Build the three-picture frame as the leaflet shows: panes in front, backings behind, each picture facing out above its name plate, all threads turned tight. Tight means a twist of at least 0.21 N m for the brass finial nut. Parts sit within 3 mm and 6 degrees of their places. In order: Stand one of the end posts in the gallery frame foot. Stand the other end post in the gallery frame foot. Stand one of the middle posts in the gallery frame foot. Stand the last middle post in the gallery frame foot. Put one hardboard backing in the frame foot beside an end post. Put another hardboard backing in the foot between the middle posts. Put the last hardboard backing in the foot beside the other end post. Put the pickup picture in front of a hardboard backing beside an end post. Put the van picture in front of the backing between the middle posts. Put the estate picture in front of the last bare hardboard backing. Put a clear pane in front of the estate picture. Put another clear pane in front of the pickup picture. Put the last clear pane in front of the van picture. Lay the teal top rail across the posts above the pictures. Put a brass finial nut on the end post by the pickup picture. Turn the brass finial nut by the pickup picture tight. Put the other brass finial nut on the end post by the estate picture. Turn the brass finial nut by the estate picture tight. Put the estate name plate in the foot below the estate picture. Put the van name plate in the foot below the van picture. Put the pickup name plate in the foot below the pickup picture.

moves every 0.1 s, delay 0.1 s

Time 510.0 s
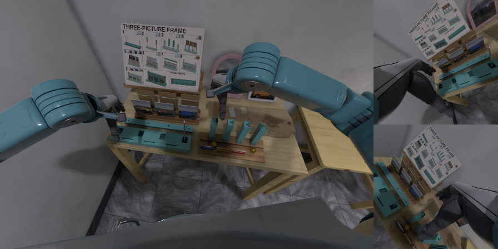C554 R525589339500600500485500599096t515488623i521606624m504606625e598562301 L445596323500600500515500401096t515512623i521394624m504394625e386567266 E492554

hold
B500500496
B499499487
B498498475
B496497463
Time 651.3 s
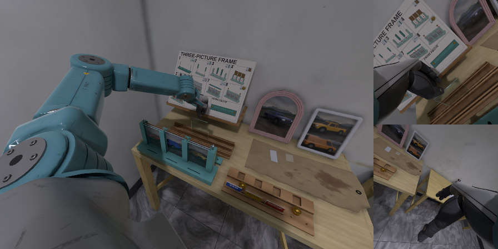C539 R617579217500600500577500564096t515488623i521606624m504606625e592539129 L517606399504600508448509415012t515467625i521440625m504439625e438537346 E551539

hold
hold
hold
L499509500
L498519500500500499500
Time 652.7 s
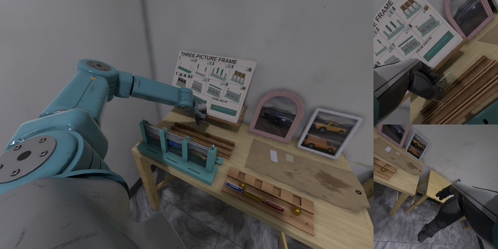C539 R617579217500600500577500564096t515488623i521606624m504606625e592539129 L516615398506599509448510415008t516465624i521441625m504441624e439541347 E551539

Lt502488496i500508497m501507496
Lt502487495m501507496
hold
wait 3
L500487501497500502500
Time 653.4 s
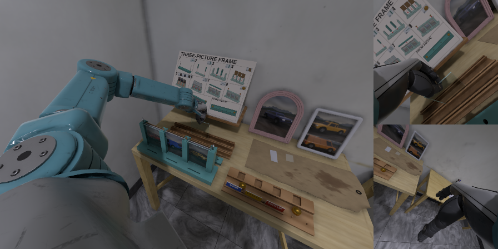C539 R617579217500600500577500564096t515488623i521606624m504606625e592539129 L516615398506599509448510415000t517458623i522445623m505446622e439541347 E551539

L500471501495500504500
L500454499495500503500
L499445497
L498438496498501500500
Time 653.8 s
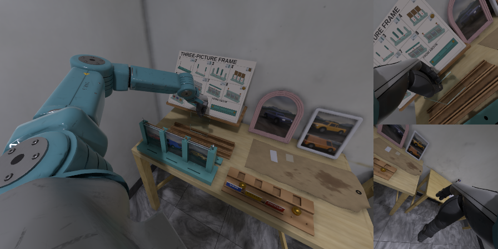C540 R617579217500600500577500564096t515488623i521606624m504606625e592539129 L516602398502600503448504415000t517458623i522445623m505446621e438537347 E551539

L496437494e489487494
L489439488e485489492
L481445480500501500500e479495490
L470460469499501499500
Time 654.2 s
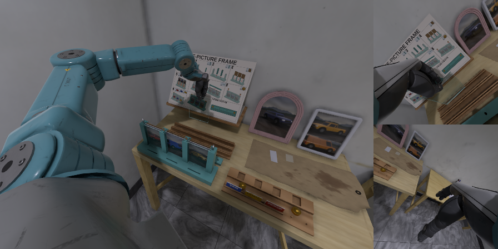C539 R617580217500600500577500564096t515488623i521606624m504606625e592539129 L513577394503600502447503415000t517458623i522445623m505447621e432533344 E551539

L463473461
L457486456
L456495456499501500500
L462500462e469529474
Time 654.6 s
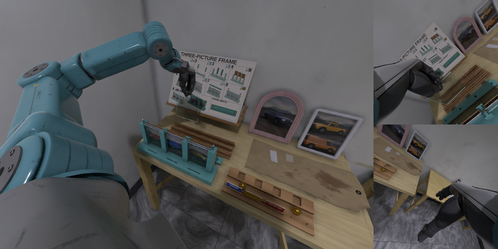C539 R617579217500600500577500564096t515488623i521606624m504606625e592539129 L497566378504600502446504416000t517458623i522445623m505447621e417539336 E551539

L470503469e478526478
L481507480499500500500
L489510489
L495508496
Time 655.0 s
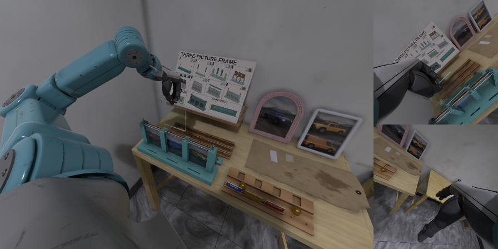C539 R617579217500600500577500564096t515488623i521606624m504606625e592539129 L486568366505600501445504416000t517458623i522445623m505447621e407550327 E551539

L499503499
hold
hold
hold
L500511501498502500500
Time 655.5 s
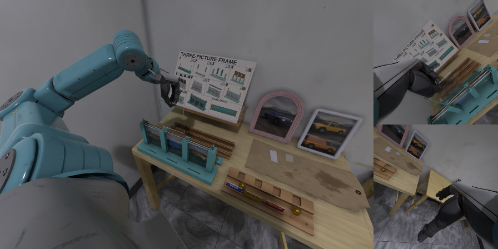C539 R617579217500600500577500564096t515488623i521606624m504606625e592539129 L486569366504600501445503416000t517458623i522445623m505447621e406551325 E551539

L500522501497504500500
L500522501
L500515500
L500511499
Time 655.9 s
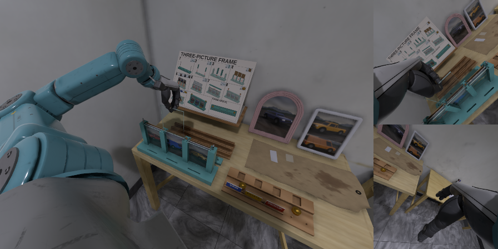C540 R617579217500600500577500564096t515488623i521606624m504606625e592539129 L486576366504600498443501418000t517458623i522445623m505447621e405552324 E551539

L500510499
hold
L499502500
hold
